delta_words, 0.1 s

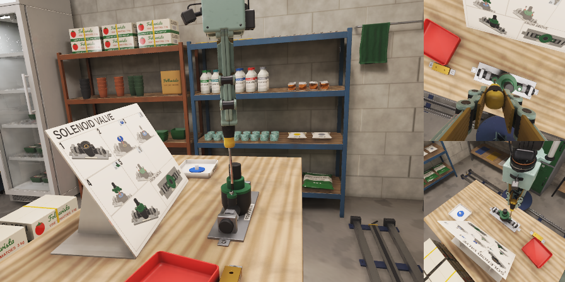R 32 99 670, 0 100 0, 6 0 100, 31. Camera 362, -1 23 97, 100 6 0

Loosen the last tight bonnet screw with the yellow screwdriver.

R left 1 up 1 near 1 cw 20 close 9
